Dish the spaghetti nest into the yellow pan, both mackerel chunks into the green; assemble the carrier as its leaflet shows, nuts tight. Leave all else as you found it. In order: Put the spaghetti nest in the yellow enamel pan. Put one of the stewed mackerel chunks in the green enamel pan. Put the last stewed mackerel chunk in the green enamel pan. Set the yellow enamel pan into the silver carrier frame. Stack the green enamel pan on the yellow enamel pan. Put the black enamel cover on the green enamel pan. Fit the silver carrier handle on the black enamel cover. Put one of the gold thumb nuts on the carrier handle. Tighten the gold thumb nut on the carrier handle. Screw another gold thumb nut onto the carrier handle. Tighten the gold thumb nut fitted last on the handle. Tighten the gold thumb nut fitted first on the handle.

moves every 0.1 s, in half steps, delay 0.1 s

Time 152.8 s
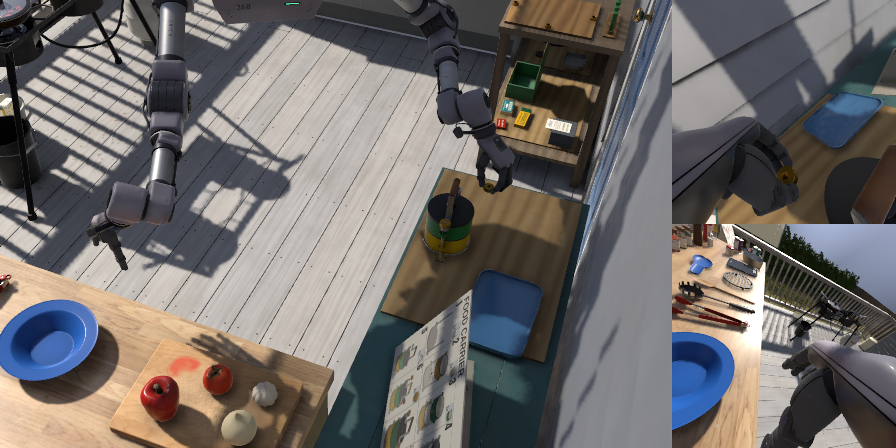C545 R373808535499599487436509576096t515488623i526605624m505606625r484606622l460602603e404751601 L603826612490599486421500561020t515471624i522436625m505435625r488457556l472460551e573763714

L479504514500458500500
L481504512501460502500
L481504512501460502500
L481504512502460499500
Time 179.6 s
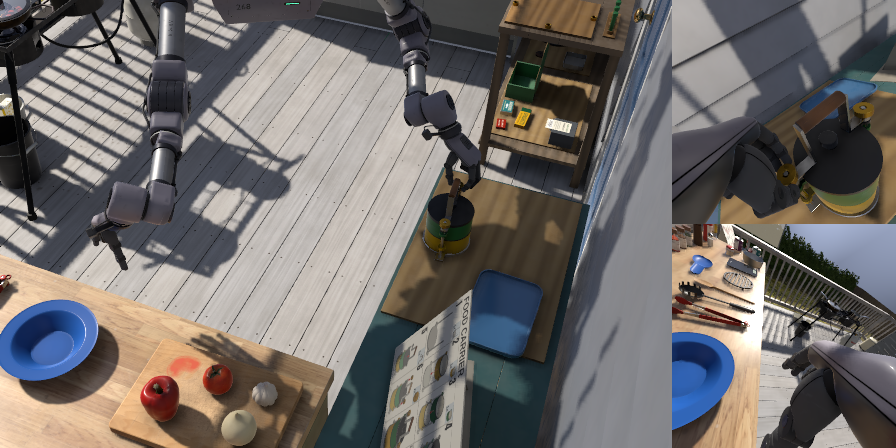C545 R373808535499599487436509576096t515488623i526605624m505606625r484606622l460602603e404752601 L585835624494598483406500533026t516474624i522433625m505433625r489460560l473463555e546780718

L497500497500378500500t499499500m500501500r500500506
L499500496502380499500t500493499i500503500m500504499r500500503
L497498497502412499500t501485497i499507499m500506498r500499498l500499498
L499498498502460499500t502481495i499509498m500508497r500500497
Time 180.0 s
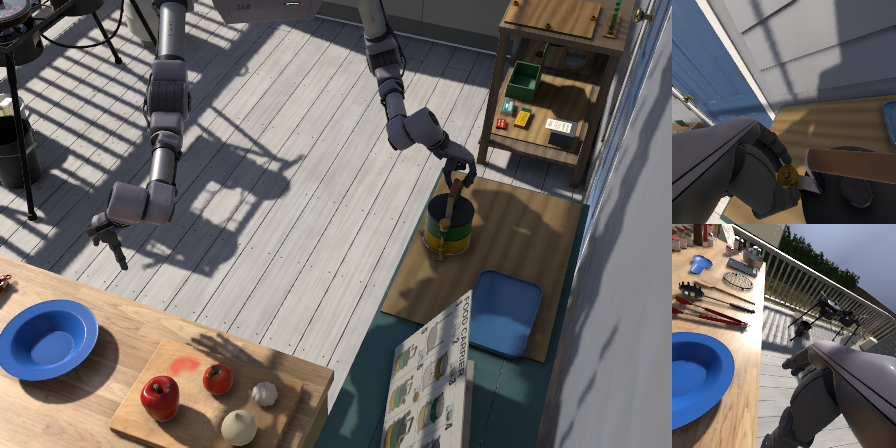C545 R373808535499599487436509576096t515488623i526605624m505606625r484606622l460602603e404752601 L585836623508598484412499453023t515472624i522433625m505434625r489460565l473462559e534789696

Lr500500497
Li499507498m500509497r500500497l500500498
L501500502502502499500t502482495i499508498m500509497l500500498
L502500501502534499500r500500497l500500498
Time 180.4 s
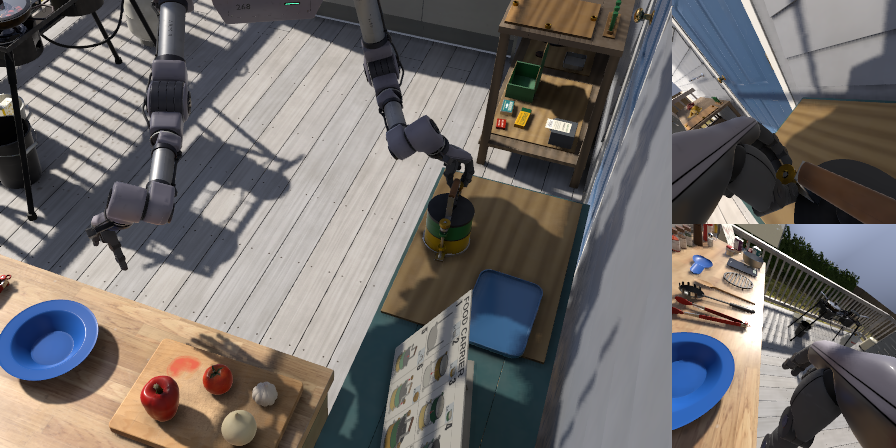C545 R373808535499599487436509576096t515488623i526605624m505606625r484606622l460602603e404751601 L585835623510598485417500445020t515470624i522435625m505435625r489460561l473462555e534789694

L503500503500580500500t502483495i499507498r500499497l500499498
L503500503500612500500t502485495i500506498m500508497l500499498
L503500503500620500500t501487496i500505499m500506498r500499498l500499498
L502500501500624500500t500488497i500504499r500499498l500499498
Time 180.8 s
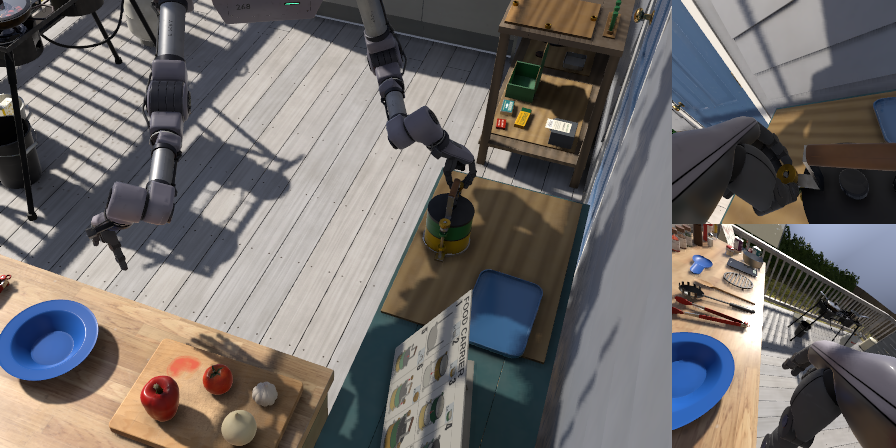C545 R373808535499599487436509576096t515488623i526605624m505606625r484606622l460602603e404751601 L585836624502599483401500487020t516470624i522435625m505436625r488459558l473461553e538786708

L502500501498622501500t500489497
L502500501499618502500r500499499
L501500502499618502500t500490497m500505498
L500500500498586501500t500495499i500502500m500503499
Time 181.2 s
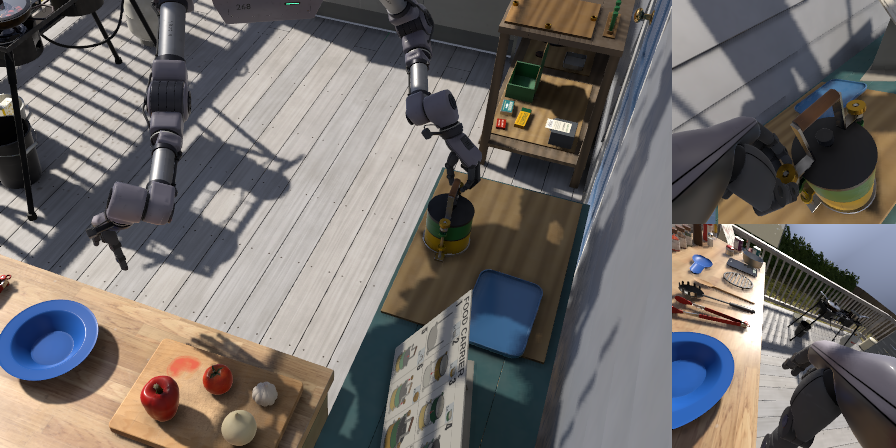C545 R373808535499599487436509576096t515488623i526605624m505606625r484606622l460602603e404751601 L585836624489599488425500567020t516470624i522434625m505435625r488458556l472460551e560769726

Lt500501500i500501500m500501500
L498500501501480502500i500500499m500499500r500501500
L498500501501428502500t500501500i500499500
L496502501500396500500t500501500i500499500m500499500
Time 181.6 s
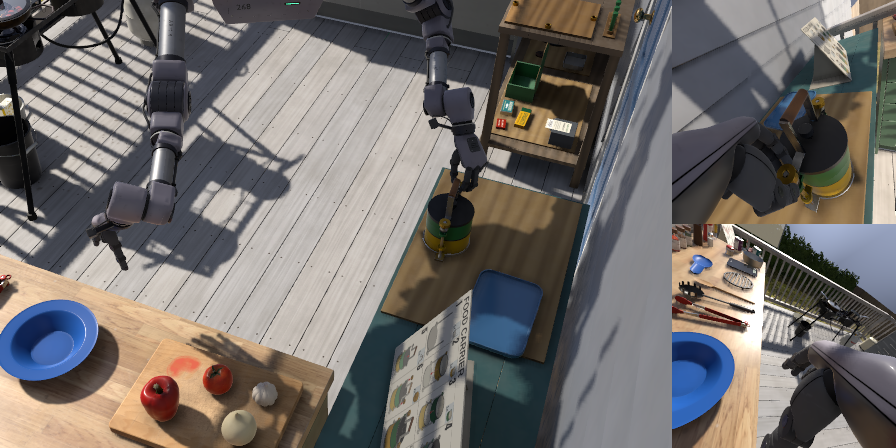C545 R373808535499599487436509576096t515488623i526605624m505606625r484606622l460602603e404751601 L585835624485599491449500586023t516472624i522433625m505434625r488458556l472460551e569760726

L498502499499384498500t500501500i500499500m500499500
L498500499499380498500t500502500i500498500m500498500
L497500497500378500500t500502500
L497500497500382500500i500503500m500503500r500502510l501502508
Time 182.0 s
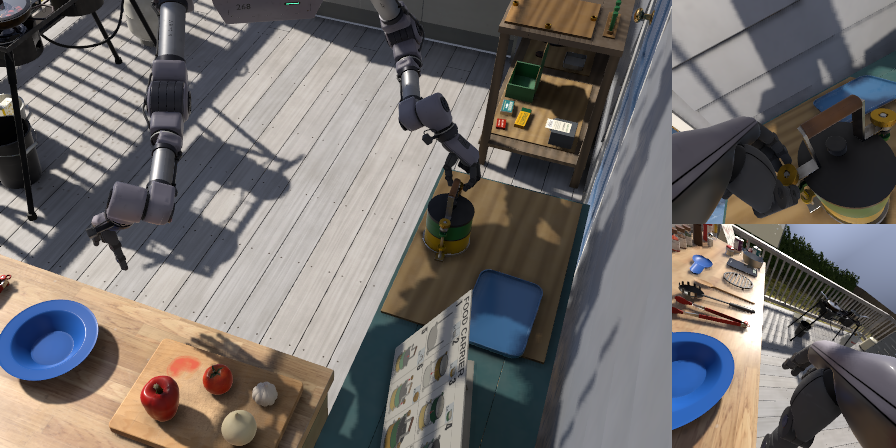C545 R373808535499599487436509576096t515488623i526605624m505606625r484606622l460602603e404752601 L585836624495598483403500526027t515474624i522431625m505433625r488458556l472460551e547779719

L499500496502382499500
L497498497502406499500i500504500
L499498496502450499500t500497500i500499500
L501500502502504499500t500489498i500503499m500504498r500499499l500500499
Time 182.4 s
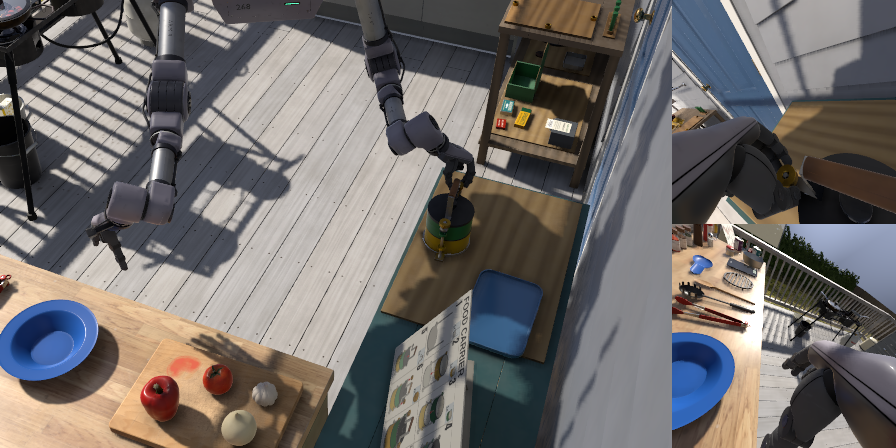C545 R373808534499599487436509576096t515488623i526605624m505606625r484606622l460602603e404752601 L585835623508598484413499451026t515475624i522434625m505434626r489460565l473462559e534789697

L501502502502554499500t501482495i500506498m500508496r500500497l500500497
L501502504502582499500t501488497i500505499m500506497
L503500503500592500500t500487497i500505499m500507498r500500497l500500498
L503500503500596500500t500486496i500506499m500507498r500500497l500500498
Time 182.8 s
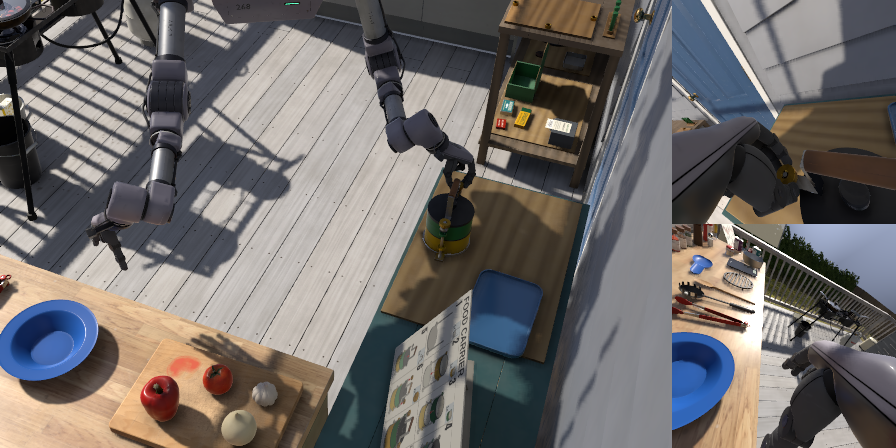C545 R373808535499599487436509576096t515488623i526605624m505606625r484606622l460602603e404751601 L585836623505598483404500474020t516471624i522435624m505435624r489460563l473462557e536788704

L502500501500596500500t500483495i500507498m500508497l500500498
L501500502500576500500t500492498i500503499m500504499r500500499l500500499
L501500502t500501500i500500499m500500499r500500502l500500501
L500500500498488501500i500499500m500499500
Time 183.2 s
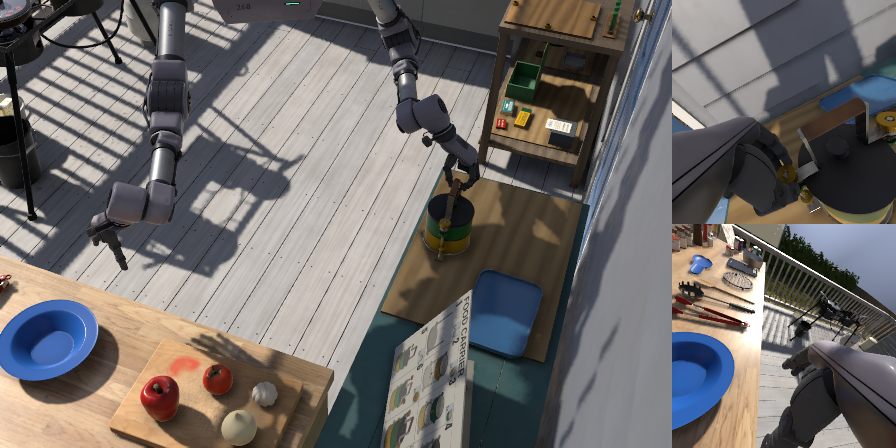C545 R373808535499599487436509576096t515488623i526605624m505606625r484606622l460602603e404751601 L585835624494599484406500535020t517471624i522435625m505436625r489460560l473462554e549778721

L500500500498444501500t499501500m500499500
L498500499500418500500t499500500i500499500m500499500
L497500497500408500500t500501500i500499500m500498500
L497500497500408500500i500498500m500498500
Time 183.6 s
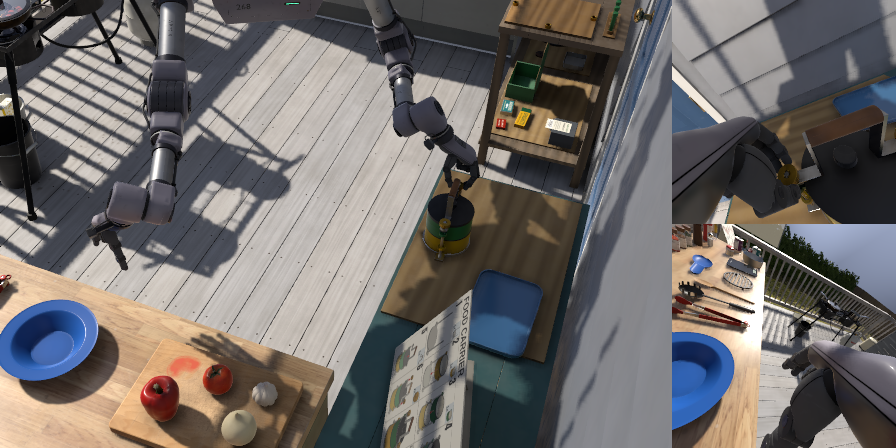C545 R373808535499599487436509576096t515488623i526605624m505606625r484606622l460602603e404752601 L585835624500598482400500498025t516473624i522433625m505434625r489460562l473462556e539786710

L499500498502410499500i500499500
L499500498502428499500t500501500m500498500l500500501
L499500498502460499500t499501500r500500501
Li500499500r500500502l500500502
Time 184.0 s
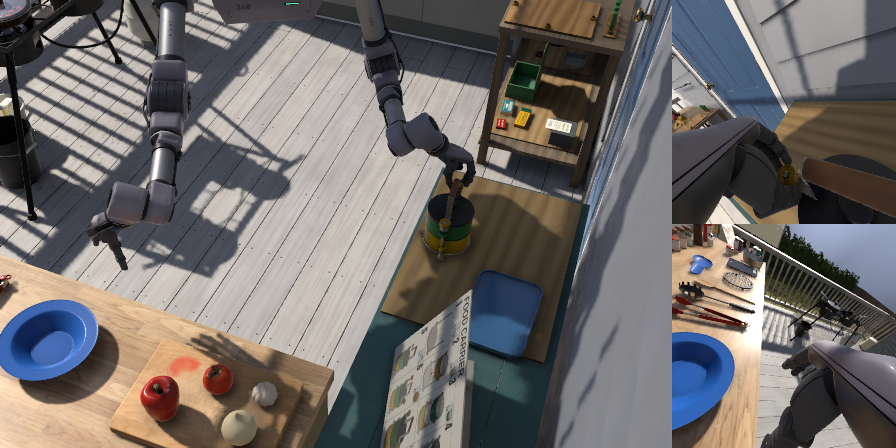C545 R373808535499599487436509576096t515488623i526605624m505606625r484606622l460602603e404752601 L585835623509598484414500449027t517474624i522432625m505432625r489460562l473462556e534789696

Lt499501500r500500503l500500502
Lt499501500m500499500l500500502
L500500500500502500500t499497500i500502500m500502500r500500502l500500502
L500500500500504500500t499493500i499505500m500506500
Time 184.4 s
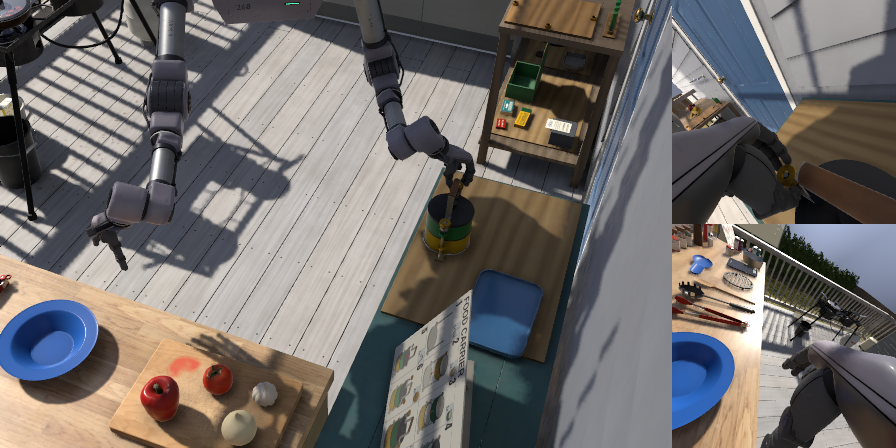C545 R373808535499599487436509576096t515488623i526605624m505606625r484606622l460602603e404751601 L585836624510598486417500445029t515475624i522431625m505431625r489460565l473462559e534789694

L500500500500506500500t500490500i499508500m500510500
L500500500500510500500t500497499i500500501m500499500
L501500502500520500500t502483494i500505498m500505497r500500498l500500498
L501500502500534500500t504469486i499512495m500511493r500500497
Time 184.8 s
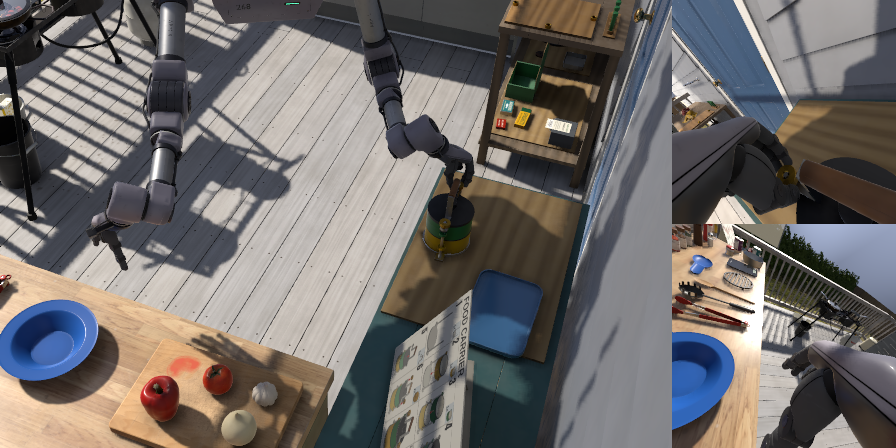C545 R373808535499599487436509576096t515488623i526605624m505606625r484606622l460602603e404751601 L585836624509598485414500450023t515473625i522434626m505434625r489460566l473462560e534789696

L502500501500544500500t504463482i499517493m500516492l500500497
L502498501500546500500t504465484r500500497
L504498501500548500500t503465484i498519494m500516494r500500497l500500498
L504498501500548500500l500500498
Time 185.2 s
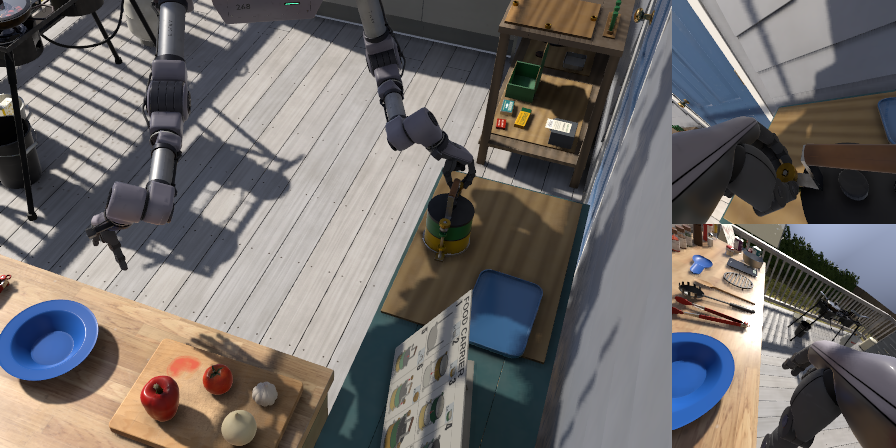C545 R373808535499599487436509576096t515488623i526605624m505606625r484606622l460602603e404751601 L585836624503599483402500481019t516469624i522435624m505436623r489460562l473462556e537787706

L502498501498548501500r500500497l500500498
L502498501498548501500t503464483l500500498
L502498501500548500500i499519493r500499497l500499498
L502498499500548500500
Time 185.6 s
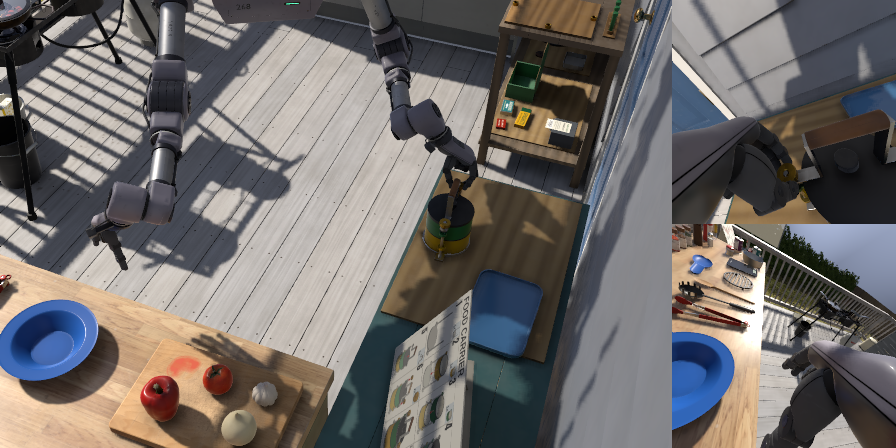C545 R373808535499599487436509576096t515488623i526605624m505606625r484606622l460602603e404751601 L585836624497599483401500514018t517469624i522435625m505437624r489460559l473462554e543782716

L502498499498542501500
L502498499498530501500t502465483r500499499l500499498
L500498500500520500500
L499498498500516500500
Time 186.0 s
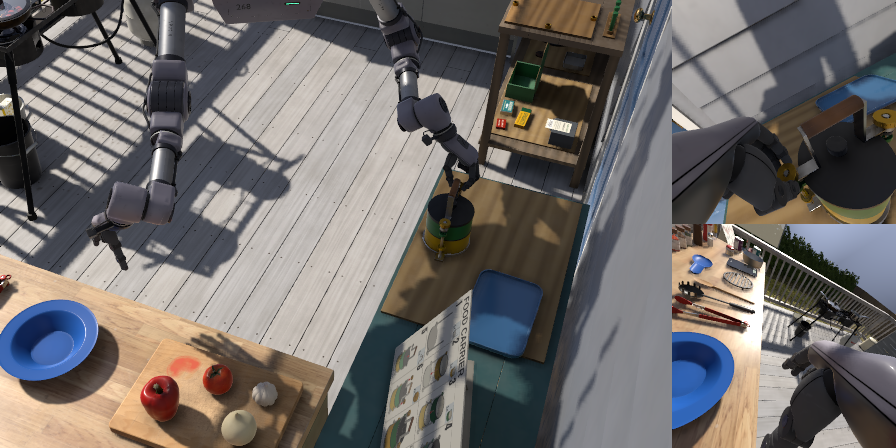C545 R373808535499599487436509576096t515488623i526605624m505606625r484606622l460602603e404751601 L585836624494599484407500536018t517469624i522434625m505437624r488458557l472461552e550777721

L499498498500516500500t500465483r500499499l500499499
L499498498498518501500
L499498498498518501500
L500498500500516500500
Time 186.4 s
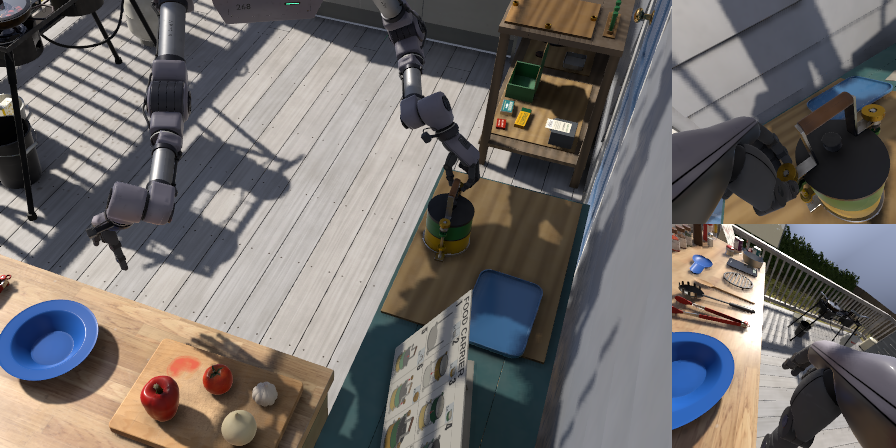C545 R373808535499599487436509576096t515488623i526605624m505606625r484606622l460602603e404751601 L585836624492598484411500546018t516469624i522434625m505437624r488458556l472460551e553775723

L499498498500516500500
L499498498500516500500
L500498500500518500500
L499498498500518500500
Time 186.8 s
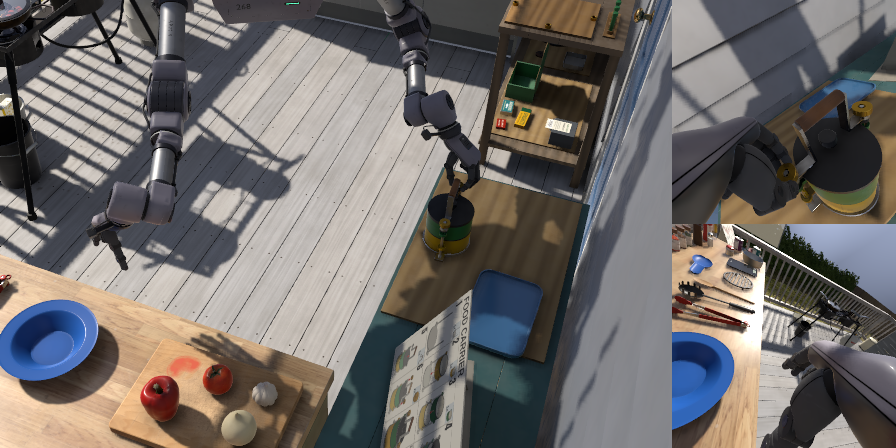C545 R373808535499599487436509576096t515488623i526605624m505606625r484606622l460602603e404751601 L585836624491599486417500556018t516469624i522434625m505437624r488457556l472460551e556772725

L499500498500494500500
hold
hold
hold
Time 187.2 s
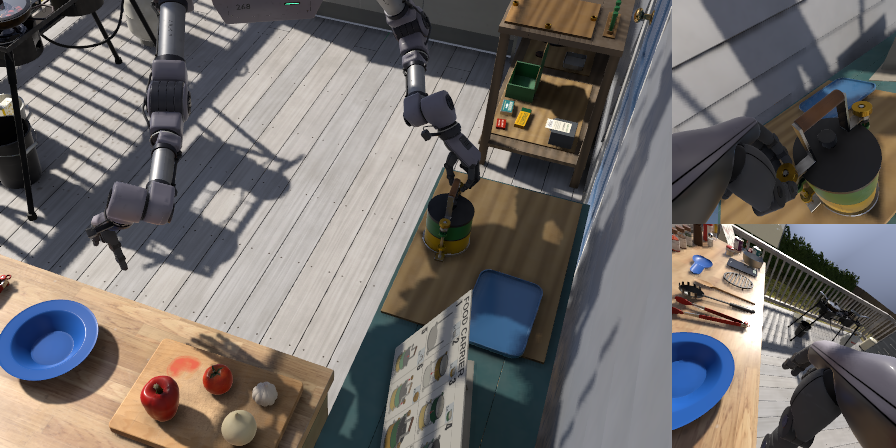C545 R373808535499599487436509576096t515488623i526605624m505606625r484606622l460602603e404751601 L585836624491599485415500553018t515469623i522434625m505436624r488457556l472460551e555773724

hold
Lt500480493i499511497m500509497
Lt500498500i500501500m500501500
Lt500501500i500499500m500499500
hold
Lt500500499i500499500m500499500
Li500499500
Lt500503500i500496500m500496500
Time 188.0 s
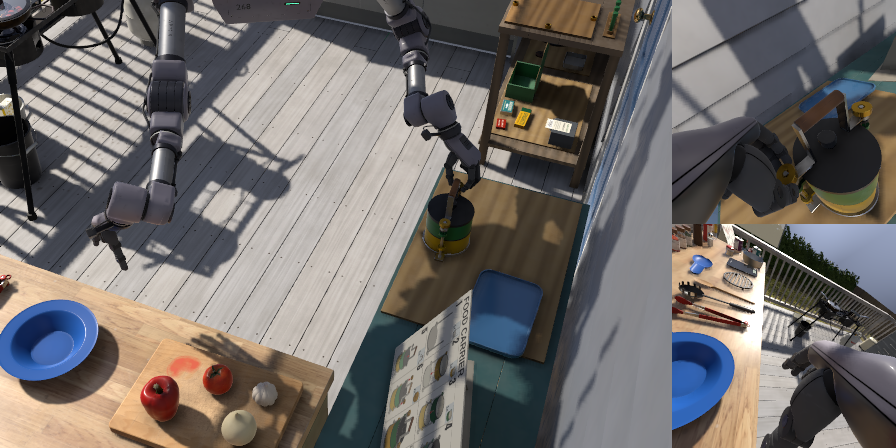C545 R373808535499599487436509576096t515488623i526605624m505606625r484606622l460602603e404751601 L585836624491599485415500553024t515472624i522432625m505434625r488457556l472460551e555773724

hold
Li500498500
Lt500503500r500501504l500502503
Li500501500r500502506l500501504
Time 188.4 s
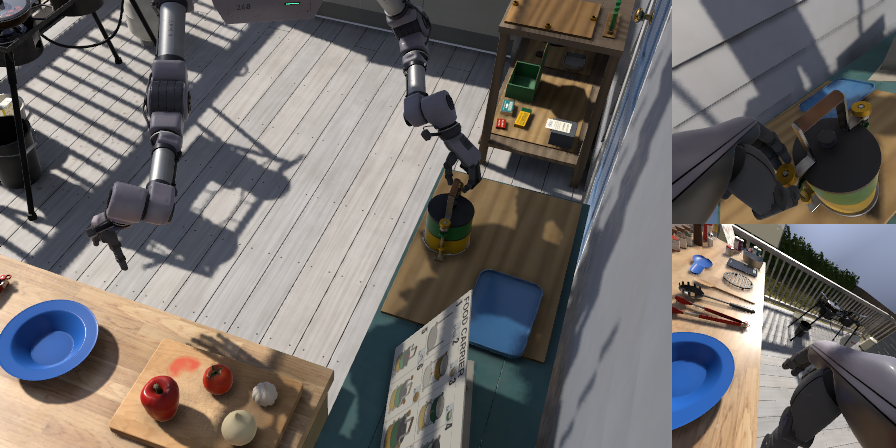C545 R373808535499599487436509576096t515488623i526605624m505606625r484606622l460602603e404751601 L585836624491599485416500554030t515474624i523429625m505430625r488458556l472460551e555773724

L500500500500496500500r500503507l500501505
L500500500500476500500r500501505l500501505
L498498501500438500500r500500504l500501504
L498498499500408500500t500500501l500501503
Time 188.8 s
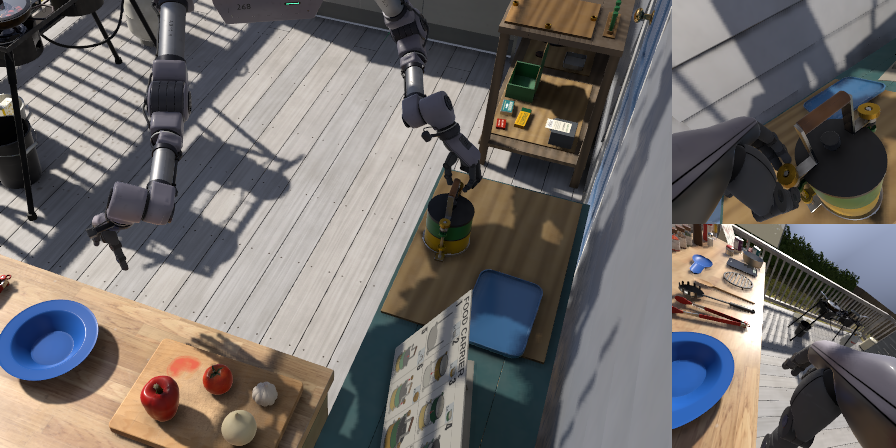C545 R373808535499599487436509576096t515488623i526605624m505606625r484606622l460602603e404751601 L586836624494599484407500536031t515476624i523430625m505430625r489460564l473462558e550777721

L497498497500394500500
L497498497500412500500
L498498499500450500500
hold
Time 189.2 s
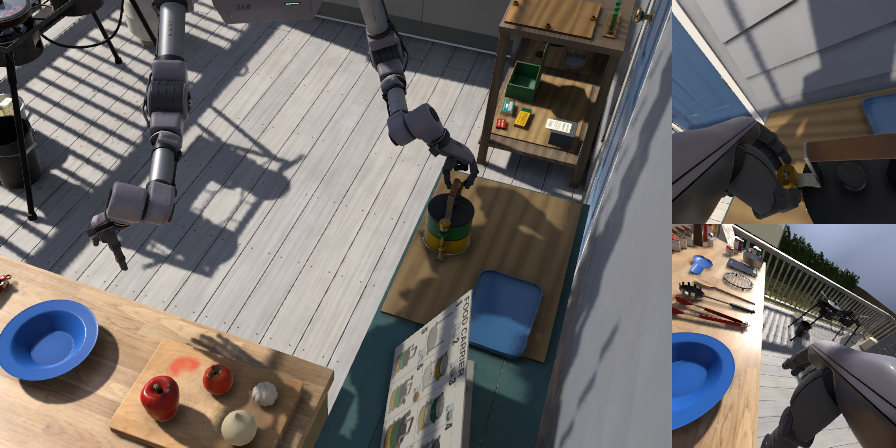C545 R373808534499599487436509576096t515488623i526605624m505606625r484606622l460602603e404752601 L585835624503598482402499479031t515476625i523430625m505430625r489460566l473462559e537787706

hold
hold
Lt500496500i500503500m500502501
L500500500500504500500t500493500i499506500m500506501
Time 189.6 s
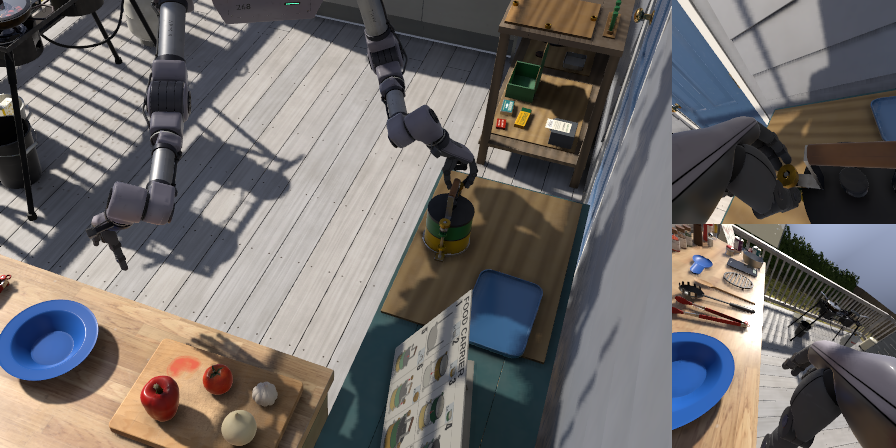C545 R373808535499599487436509576096t515488623i526605624m505606625r484606622l460602603e404751601 L585835624503598483402500479031t515476625i523430625m505430625r489460566l473462559e537787706

L500500500500508500500t500493500i499509500m500509500
L501500502500514500500t500495500i500502500m500506500
L501500502500524500500t501492498i500504499m500503498
L500500500500532500500t502476491i499511496m500509495r500500498l500500498
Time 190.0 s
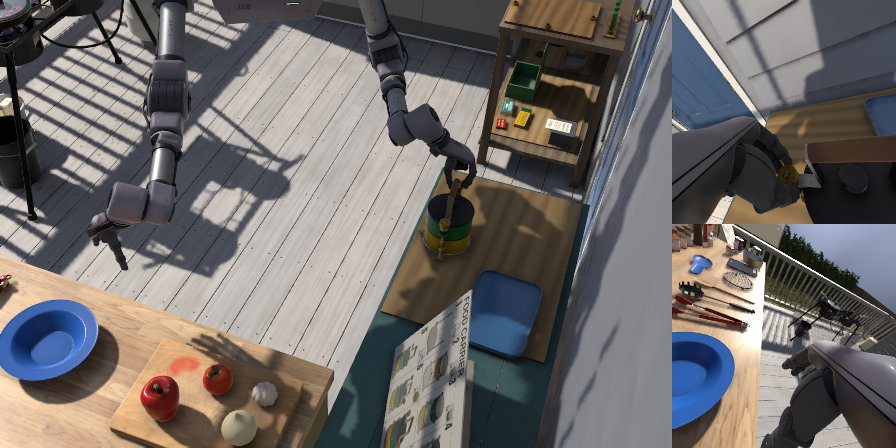C545 R373808535499599487436509576096t515488623i526605624m505606625r484606622l460602603e404751601 L585835624502598483401500486022t515472625i522434626m505436626r489460566l473462559e538786708

L500500500500536500500t504464483i498519493m500516491r500500497
L502500499500536500500t504461481i498521492m500518491l500500497
L502498499500536500500i498522492m500518492r500500497
L502498499500536500500r500500497l500500498
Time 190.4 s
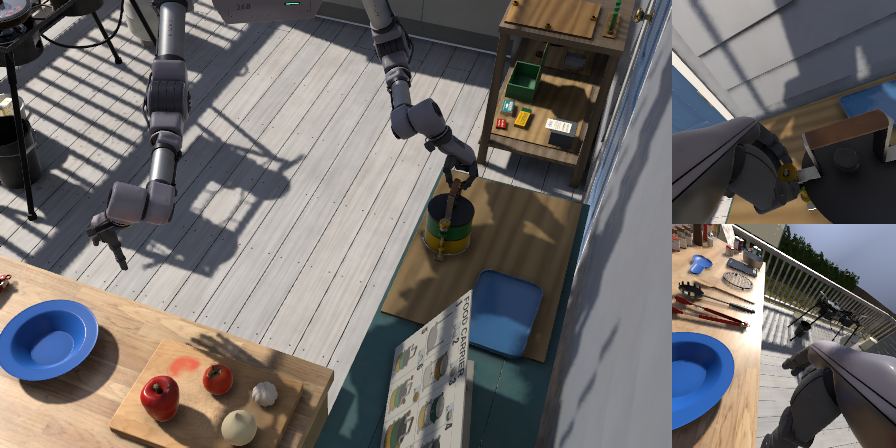C545 R373808535499599487436509576096t515488623i526605624m505606625r484606622l460602603e404751601 L585836624498599483401500511018t517469624i522435625m505437624r489460563l473462556e542783714

L502498499498538501500t501463482l500500498
L501498498498536501500t500462481m500516493r500499497l500500498
L499498498500528500500
L499498498500520500500t499462481r500499497l500499498
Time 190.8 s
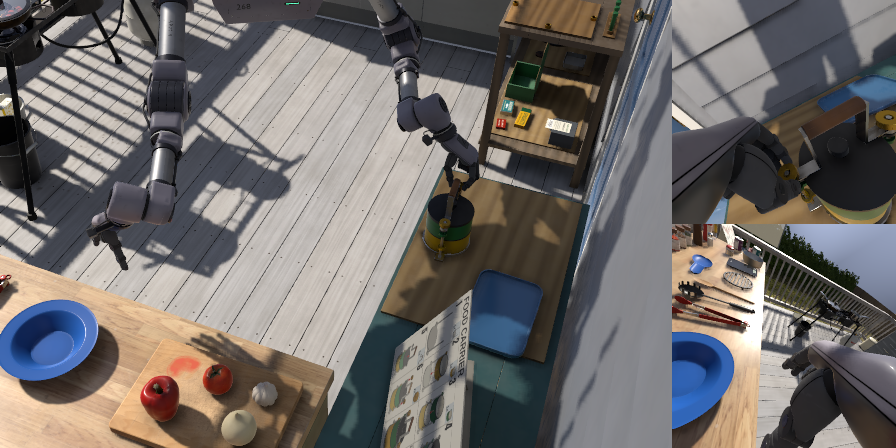C545 R373808535499599487436509576096t515488623i526605624m505606625r484606622l460602603e404751601 L585835624494599484407500536018t519469624i522434625m505438624r488459559l473462554e550777721

L499498498498514501500
L499498498498514501500
L499500498500496500500t498463481r500499499l500499499
hold
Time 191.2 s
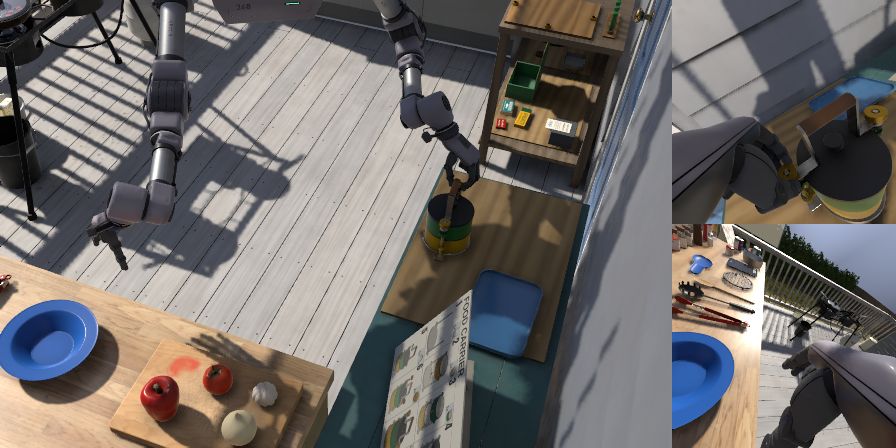C545 R373808535499599487436509576096t515488623i526605624m505606625r484606622l460602603e404751601 L585835624493598484410500543018t519469624i522434625m505438624r488458557l473461552e552775723

hold
hold
hold
Lt498480493i499511497m500509497
L500500500t501500500i500501500m500501500
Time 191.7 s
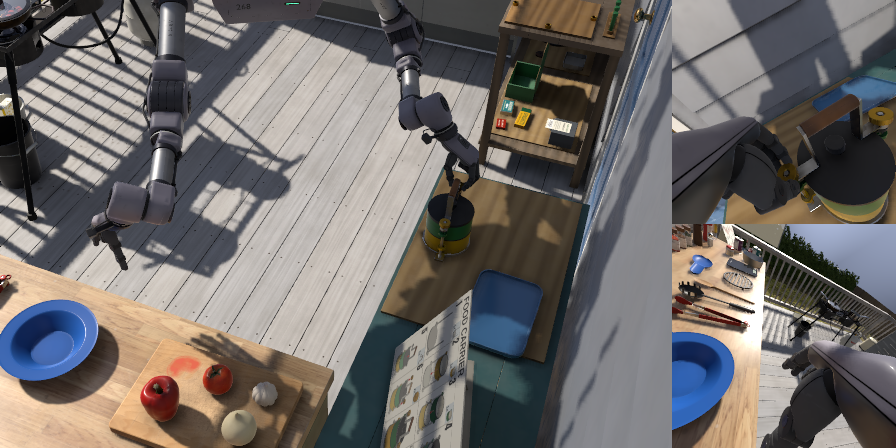C545 R373808535499599487436509576096t515488623i526605624m505606625r484606622l460602603e404751601 L585835624494599484408500538018t518469624i522434626m505437625r488458556l472461552e550777722

Lt500501500i500499500m500499500
hold
Lt499500500i500499500m500499500
Li500499500m500499500
Lt499504500i500495500m500496500
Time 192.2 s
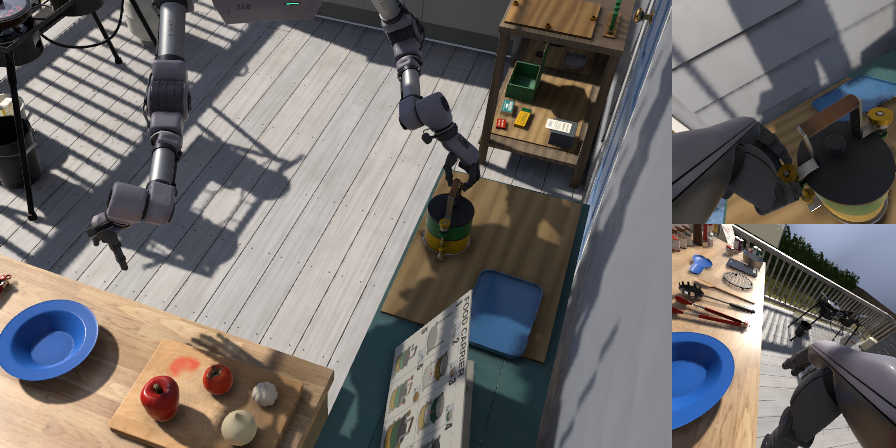C545 R373808535499599487436509576096t515488623i526605624m505606625r484606622l460602603e404751601 L585835624493598484408500539023t518472625i522432626m505435625r488458556l472461552e551776722

Lt498509499i501493499m500491499r500502505l500501504
Lm500490500r500502506
Lt498505500i500498500m500495500r500502507l500501505
Lt499501500i500501500m500500501r500501505l500501504
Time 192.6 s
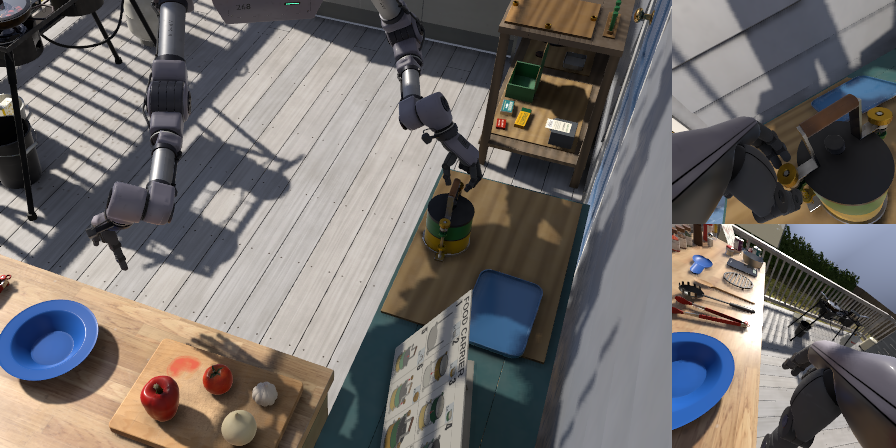C545 R373808535499599487436509576096t515488623i526605624m505606625r484606622l460602603e404751601 L585835624493598484408500539040t516480624i523425625m505425625r489460562l473462556e551776722

hold
L500490500i500501500r500500502l500500502
L500470500l500500501
L500446500t499499500m500501499
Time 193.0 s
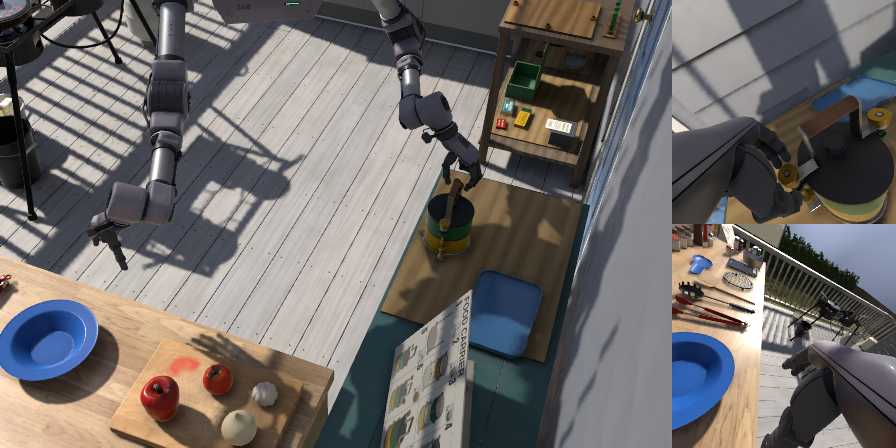C545 R373808535499599487436509576096t515488623i526605624m505606625r484606622l460602603e404751601 L585834624493599484408500539038t516480624i523427625m505427625r489460565l473462559e551776722

L502424499t500494500i500502500m500503499r500500499
L497420488506496498500t499500500i500501500m500501500r500500501
L491430469513488496500t500496500i500503500m500503500r500500499
L481454449522480496500t500502500i500499500m500499500r500500501
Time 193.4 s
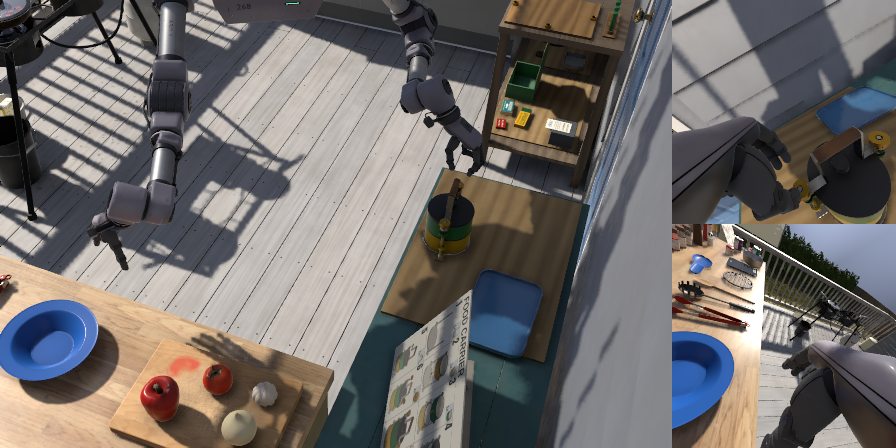C545 R373808535499599487436509576096t515488623i526605624m505606625r484606622l460602603e404751601 L585820623495599486407500537034t515477624i523428625m505429625r489460566l473462559e560770723

L478476438526476495500i500499500m500499500
L475494434527474494500
L474502432529472494500
L472502431529472494500
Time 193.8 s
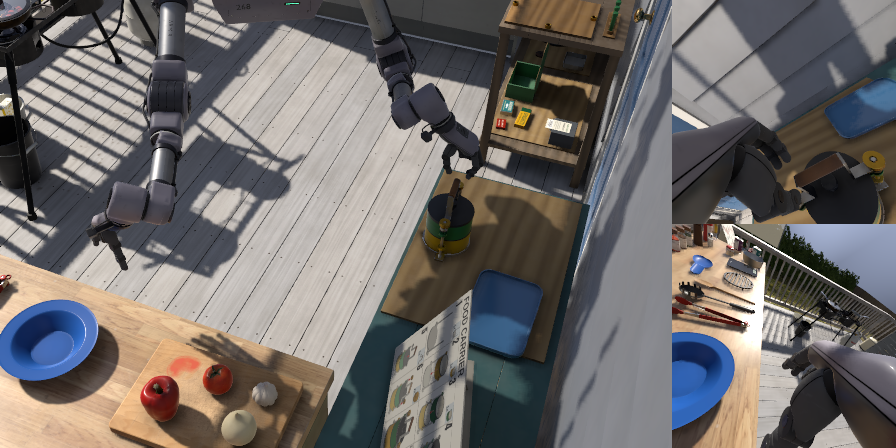C545 R373808535499599487436509576096t515488623i526605624m505606625r484606622l460602603e404752601 L581815610499600505402498518036t515478624i523428625m505428625r489460566l473462559e538788689

L474502431529474494500
L474502432529474494500
L477502436527474494500
L477508436527474494500
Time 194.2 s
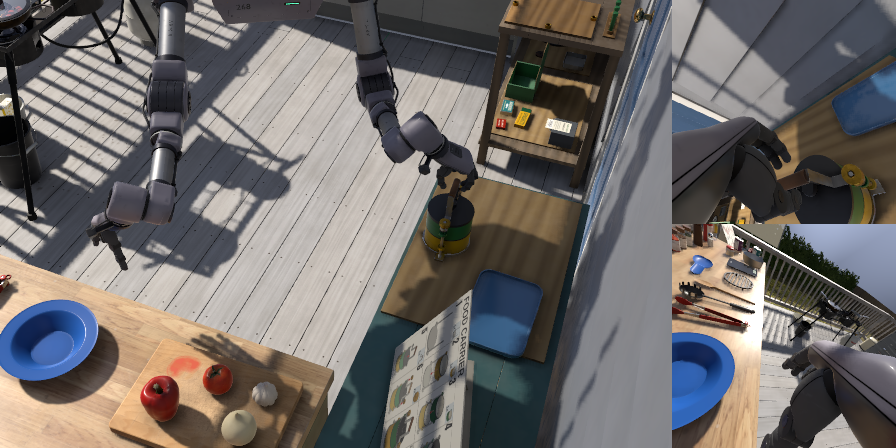C545 R373808535499599487436509576096t515488623i526605624m505606625r484606622l460602603e404752601 L576815599500597523400500501036t515478624i523428625m505428625r489460566l473462559e528788667

L477522436527476492500
L481540447523480493500
L489560468513486496500
L496564487506492498500
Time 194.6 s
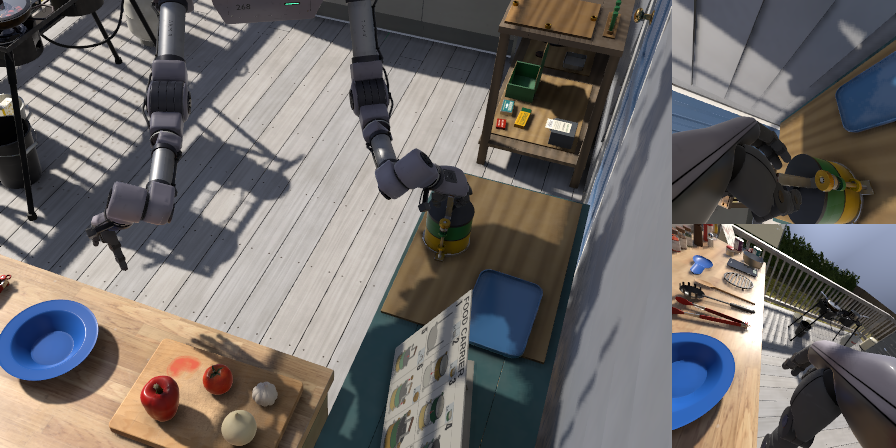C545 R373808535499599487436509576096t515488623i526605624m505606625r484606622l460602603e404752601 L572822587499591540401506484036t515478624i523428625m505428625r489460566l473462559e523776641

L496554495502498499500
L498530499
L500514500
hold
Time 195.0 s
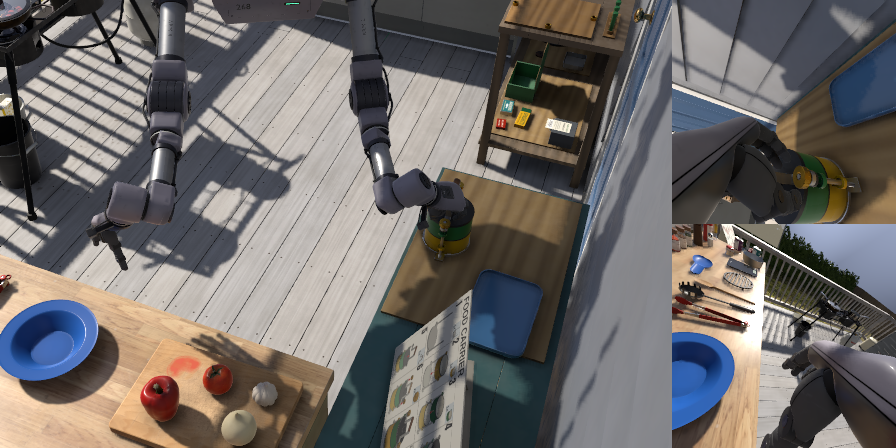C545 R373808535499599487436509576096t515488623i526605624m505606625r484606622l460602603e404751601 L572830586499591541402507483036t515478624i523428625m505428625r489460566l473462559e522775639

hold
hold
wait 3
L500512500
L500524500500498500500
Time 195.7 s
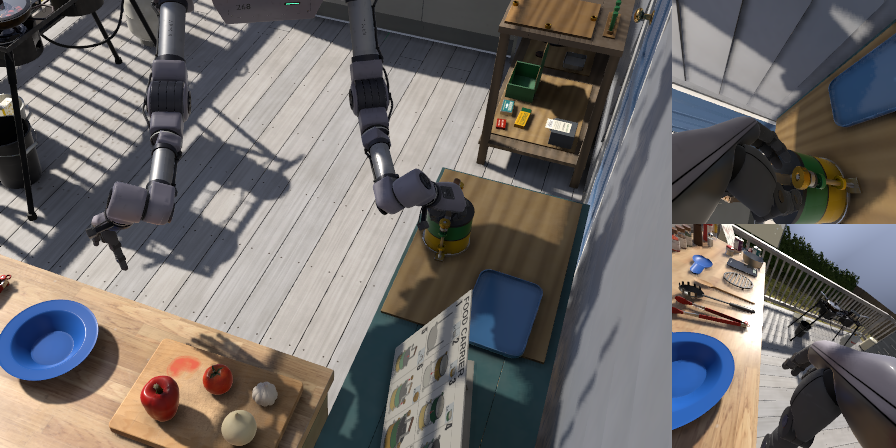C545 R373808535499599487436509576096t515488623i526605624m505606625r484606622l460602603e404751601 L572830586499591541402507483036t515478624i523428625m505428625r489460566l473462559e522775639

L499528498
L499524498
L499514498
hold
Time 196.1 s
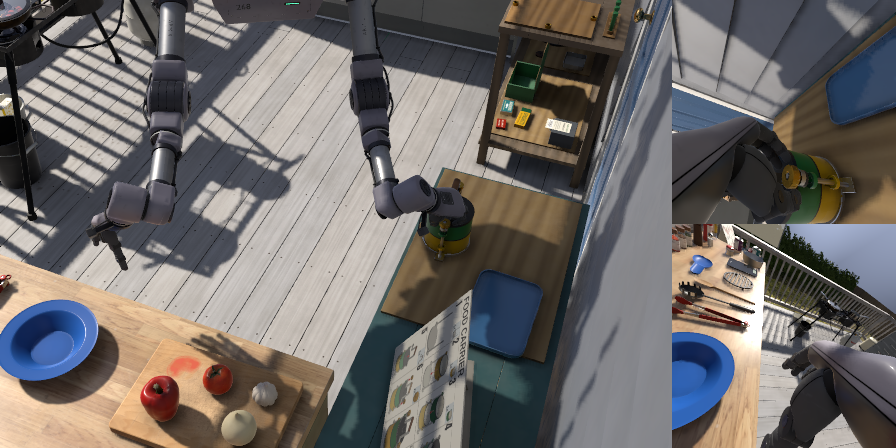C545 R373808535499599487436509576096t515488623i526605624m505606625r484606622l460602603e404751601 L572835586499591541402507483036t515478624i523428625m505428625r489460566l473462559e522774637

hold
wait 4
L500500500500502500500t500497500i500503500m500503500
L500500500500504500500t500494500i499507500m500506500
L498500501500508500500t500491500i499510500m500509500
